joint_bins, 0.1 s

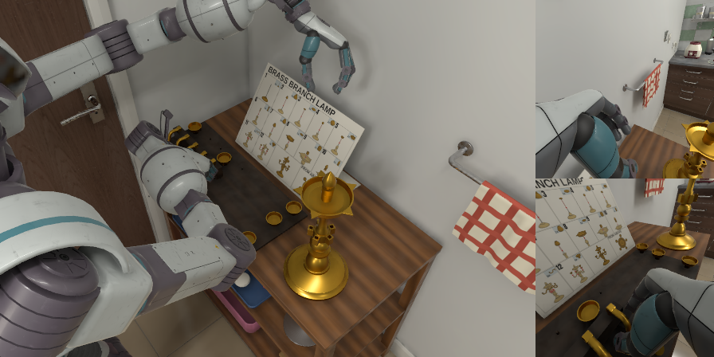R joints 57 -7 -83 83 5 -108 160, 572 283 57, 44 31 -85, 34 -93 -16, 13, tips 21 34 153, 23 82 155, 9 54 92. L joints 86 30 -55 82 92 -74 9, 771 -1 446, -31 -32 -90, -72 70 0, 42, tips 22 -27 153, 34 -90 155, 9 -89 154. Torso joints 538. Base. Camera 61 -608 1117, 44 51 -74, 76 -65 0

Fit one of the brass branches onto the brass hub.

128 129 128 130 127 129 129 26 128 129 128 128 127 128 128 128 128 128 128 128 128 128 128 128 90 128 128 128 128 128 128 128 128 128 128 128 128 128
